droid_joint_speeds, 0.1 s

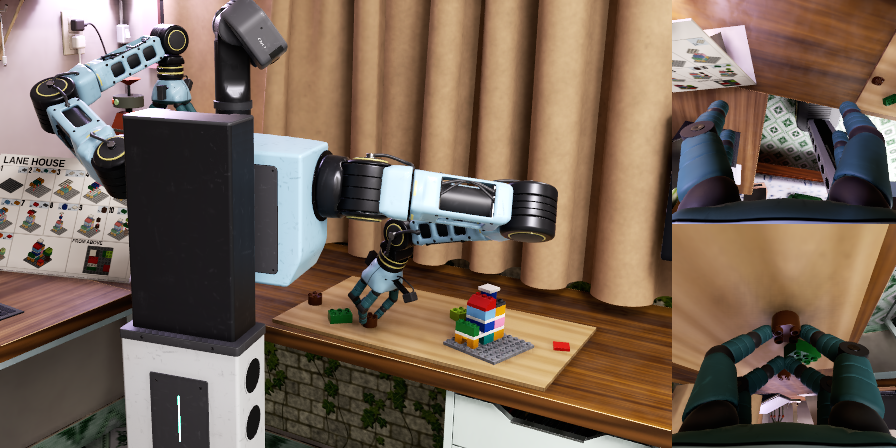R joints 73 76 -103 136 -117 45 93, 354 -155 792, 22 41 -88, -88 47 0, 25, tips 19 -18 130, 19 23 131, -19 5 126, -19 -5 126. L joints 126 62 -99 90 107 -112 120, 452 350 1106, 0 0 -100, 0 -100 0, 112, tips 19 66 131, 19 -66 131, -19 -66 131, -19 66 131. Torso joints 631. Base. Camera -1283 -651 1453, 91 32 -27, 33 -94 1

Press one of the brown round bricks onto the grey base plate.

[0.35, 0.31, 0.34, 0.16, 0.79, 0.35, -0.41, 0.91, 0.000, 0.000, 0.000, 0.000, 0.000, 0.000, 0.000, 0.000, 0.000, 0.000, 0.000, 0.000, 0.00, 0.00, 0.00, 0.00, 0.00, 0.00, 0.00, 0.00, 0.000, 0.000, 0.000, 0.000, 0.000, 0.000, 0.000, 0.000, 0.000, 0.000, 0.000, 0.000, 0.000, 0.000, 0.000, 0.00]
